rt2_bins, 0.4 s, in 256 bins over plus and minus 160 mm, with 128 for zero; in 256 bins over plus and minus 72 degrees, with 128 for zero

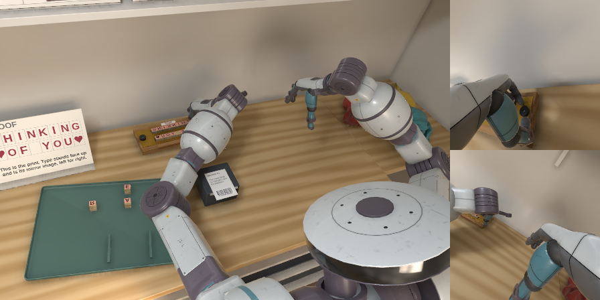R 720 -283 245, 0 0 -100, 100 0 0, 119, tips 21 -14 152, 30 130 154, 6 130 155. L 963 -23 29, 6 2 -100, -82 -57 -7, 19, tips 24 -30 133, 25 -85 135, 9 -54 93. Base. Camera -13 418 1018, 60 -35 -72, -39 -91 12

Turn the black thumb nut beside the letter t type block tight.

0 128 128 128 128 128 128 0 128 128 128 128 128 128 128 128 128 128 128 127 128 129 128 247 127 118 128 129 135 128 128 128 128 128 128 128
